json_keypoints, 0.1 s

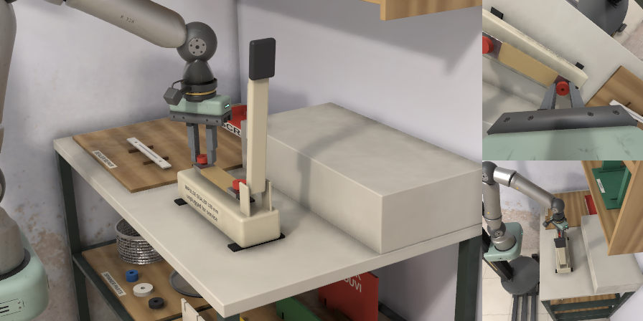R 462 -92 101, 0 0 -100, -61 79 0, 24. Base. Camera -122 -1436 645, 41 84 -36, 89 -46 -4
{"arm": {"points": [461.6, -92.0, 220.7, 475.2, -109.8, 100.7, 448.2, -74.5, 100.7]}, "base": [0.0, 0.0, 0.000]}

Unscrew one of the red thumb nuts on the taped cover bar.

{"arm": {"points": [461.5, -92.2, 220.7, 477.9, -100.6, 100.7, 445.5, -84.0, 100.7]}}
